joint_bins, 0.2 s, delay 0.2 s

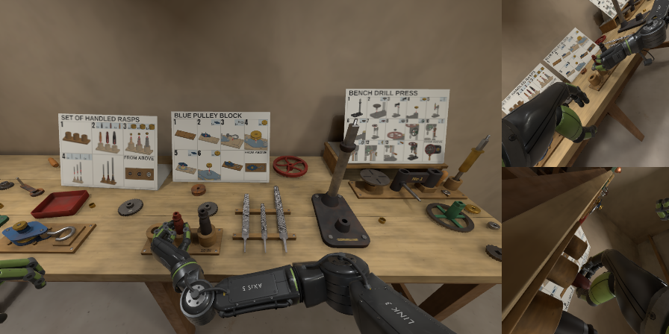R joints 55 -1 -97 93 -38 -61 7, 474 204 85, 100 0 0, 0 100 3, 21, tips 15 27 124, 24 63 126, 6 62 125, -10 42 56, -22 42 51. L joints -37 43 70 127 100 -83 -32, 272 424 141, 23 -13 -97, -84 48 -26, 47, tips 15 -16 124, 23 -78 125, 7 -78 125, -10 -40 66, -21 -39 60. Torso joints 356. Base. Camera 109 2 542, 82 -1 -57, -2 -100 0

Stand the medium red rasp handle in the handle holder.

128 128 128 128 128 128 128 17 127 125 129 128 130 129 128 130 129 128 128 128 128 128 128 128 128 128 128 128 128 128 125 128 128 128 128 128 128 128 128 128 128 128 128 128 128 128 128 128 128 128
